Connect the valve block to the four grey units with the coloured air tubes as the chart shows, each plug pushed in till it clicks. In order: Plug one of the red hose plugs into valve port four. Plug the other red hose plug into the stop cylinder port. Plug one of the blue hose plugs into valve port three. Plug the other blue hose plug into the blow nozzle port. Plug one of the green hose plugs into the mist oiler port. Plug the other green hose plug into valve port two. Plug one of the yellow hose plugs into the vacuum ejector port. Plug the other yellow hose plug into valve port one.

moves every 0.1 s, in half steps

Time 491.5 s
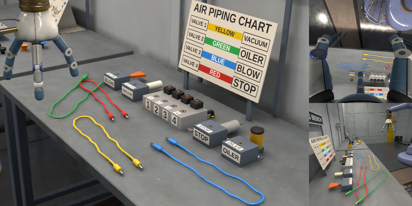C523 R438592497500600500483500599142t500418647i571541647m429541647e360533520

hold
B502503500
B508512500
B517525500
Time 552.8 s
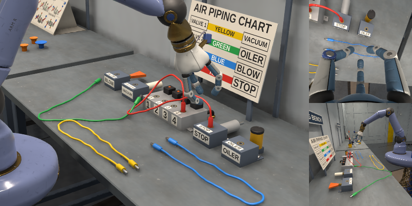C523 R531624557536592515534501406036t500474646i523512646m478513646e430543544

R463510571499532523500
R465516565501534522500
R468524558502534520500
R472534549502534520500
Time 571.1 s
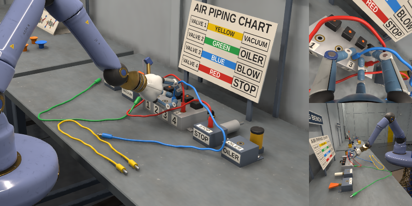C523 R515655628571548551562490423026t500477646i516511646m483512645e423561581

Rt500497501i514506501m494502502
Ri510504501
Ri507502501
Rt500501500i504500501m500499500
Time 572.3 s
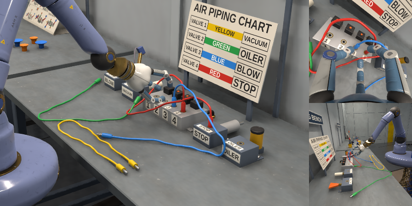C523 R505646620569558543554499416037t500474647i524513647m477513647e414550571

R473444482497526531500
R473442482497526531500
R470440478497526531500
R467442475497526531500
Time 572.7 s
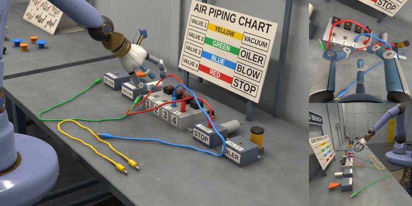C523 R499634615561573530537508407036t500474647i523512647m477513647e404543562

R462448468495526533500
R457456459495526533500e475482463
R452466451493524532500
R450478444492524534500
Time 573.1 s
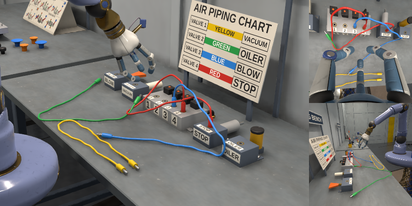C523 R489627605547587518518511402036t500474647i523512647m477513647e398539554

R448492440491522535500
R448506438491520535500
R451524442491518535500
R459546449490518537500
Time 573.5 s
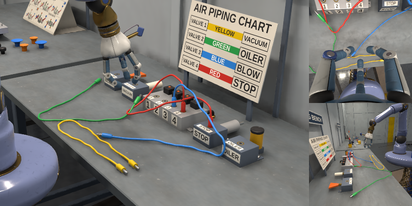C523 R477630593525596509502508400036t500474647i523512647m477513647e399536547

R468566462492516538500
R480578476494516539500
R491582485494514539500
R498584490494512539500
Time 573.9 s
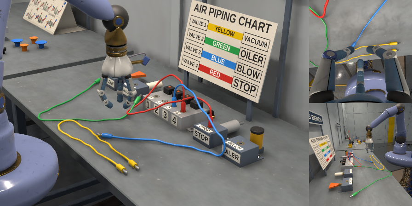C523 R473646588499600502490502401036t500474647i523512647m477513647e406542560

R499578493497510538500
R498570495500508535500
R500550496500506524500
R501524498
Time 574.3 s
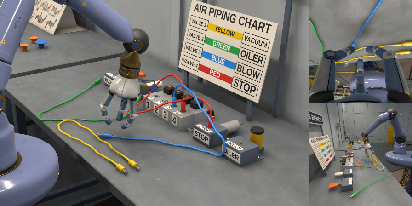C523 R472659587477597501485497401036t500474647i523512647m477513647e420552572

R498504499501502503500
hold
hold
R485520509
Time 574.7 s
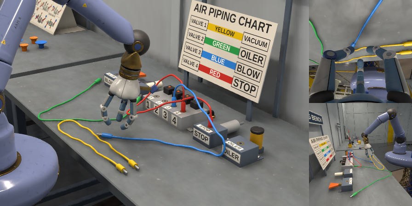C523 R472660587477597502484498401036t500474647i523512647m477513647e421553572

R469542517500502500500
R463552519500504500500
R469548515
R483540508
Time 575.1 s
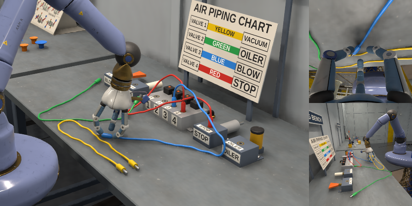C523 R465670591477597502482498402036t500474647i523512647m477513647e420555576

R495530502e501516518
R500516500e500510511
R498506499i500501500
hold
Ri502502501
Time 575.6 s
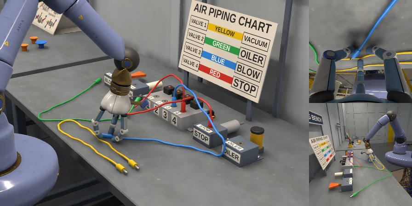C523 R465673591478597502482498402034t500474647i520512645m477513647e420557578

R497502501t500504500i500500502m504498500
R497500501500498500500t500506499i498499501m506497499
R499498502500496500500t500506499
R499500502t500506500i497498501m505497500
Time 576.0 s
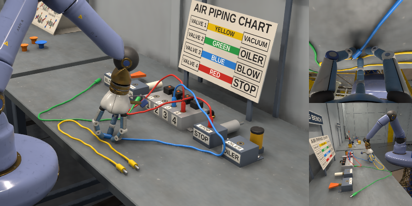C523 R465673591478598501484498401025t500480646i519511646m482510646e420557578

R500504500i497498500m504498500
Rt500504500i496498500m504498500
R500506500t500505500i497498501m505498500
Rt500501500i497498501m500499500
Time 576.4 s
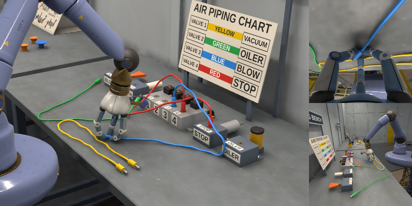C523 R465673591478597501484498401016t500484647i513508646m486509647e420558578

Ri498498501m499500500
R497506501t500508496i494496497m510494495
Rt500522488i479487485m526485483
R497506501t500532479i468481471m537478468
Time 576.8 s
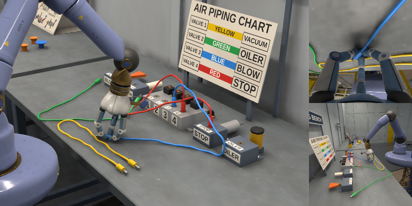C523 R465674591478597502484498401009t500485646i509508644m495509644e420558578

Rt500533477i466479467m534477466
Ri468479469m528477470
hold
R501492498
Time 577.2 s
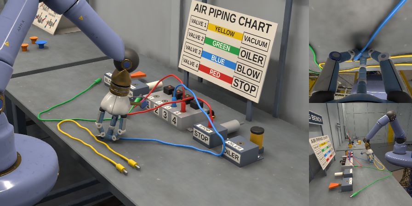C523 R465674591478597502484498401007t500486645i509508644m498509643e420558578

R501480498
R500456500t500530480i470480472m524478473
R498442499t500525485i476483480m519481481
R500458500
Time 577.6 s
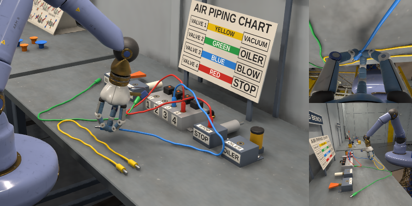C523 R465665591478598502484498401007t500486645i509508644m498509643e417554575

R500484500t500528483i472481476m522479477
Rt500527483i473482476m521479477
Rt500524486i477484481m517482482
hold
Re486514527
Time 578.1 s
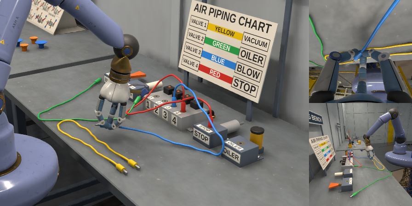C523 R465664591478597502484498401007t500486646i509508644m498509643e417553574

Re470530548
Re464540558
R500502500e463550560
Re465558561
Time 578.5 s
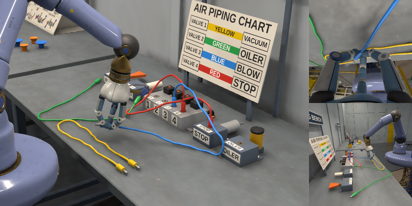C523 R465664591477597502484498401007t500486646i509508644m498509643e410560585

Rt500527483i474482477m521480478e465566561
Rt500529480i471481473m523478474e468572558
R501500498t500532478i468479469m526476470e473582558
Re477590553
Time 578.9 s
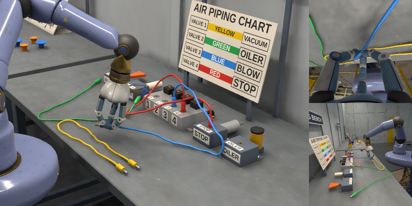C523 R465664591478597501484498401007t500486646i509507644m499509643e402575597

Re484596547
Re489602541
Re494604534
R501502498e503612528
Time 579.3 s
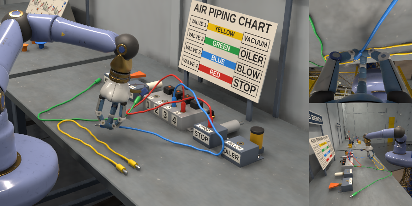C523 R465664591478598501484498401007t500486646i509507644m499509642e399596606

R498488510499500493500e482574516
R491464526496496479500e446526505
R480442541495494467500t500530480i470481472m523478474e412498497
R478434550494492463500t500525485i475484480m518481481e401502492
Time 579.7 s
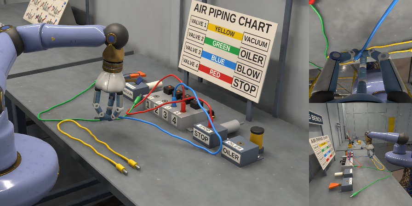C523 R463657596492600499487497401007t500486646i509507644m499509642e388605608

R478436556495492461500t500526483i473483477m520480479e407514488
R476440566497494462500t500529481i470481473m523479475e411526485
R471448577497494462500t500532478i468479469m525477471
R469456587497494462500
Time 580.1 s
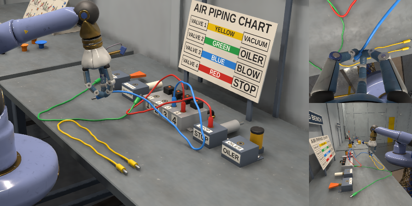C523 R458644610520598496491498400007t500486646i509507644m499509642e369610605

R467464595500492461500e442560483
R467468601502490461500e466592487
R466474603505490463500e492602492
R466476603506488466500e505588493
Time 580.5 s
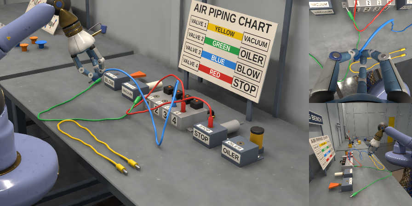C523 R452637631547588499497500400007t500486646i509507644m499509642e361626602

R469478602505486467500e504566491
R474482604505484467500e501540492
R486490607507480468500
R499498608509478469500
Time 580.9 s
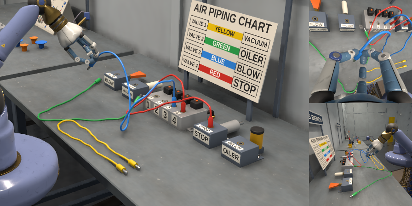C523 R447632654566574508508503400007t500486646i509507644m499509642e362635600

R511508605509476469500e498516495
R522516599509474469500e498516495
R528520591507472468500e495510496
R530520583507472468500e496514494
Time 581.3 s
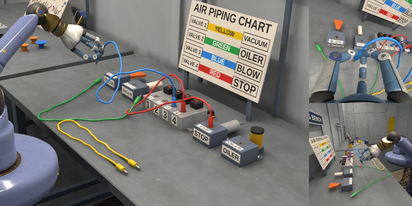C523 R450634675578557523526504404007t500486646i509507644m499509642e363637600

R527522577505470469500e500516496
R529524574505470469500e505516498
R530528567505472469500e504518495
R529534558503472469500e506520496
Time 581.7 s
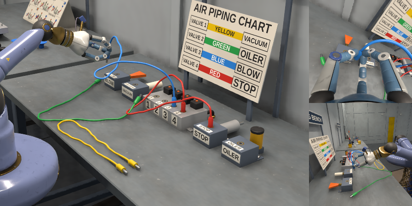C523 R455639692582539541545499411007t500486646i509507644m499509642e364640600

R529542548501472468500e506524496
R528550536500474470500e505528493
R525554524501480477500e507524494
R521548516501490487500e513514499
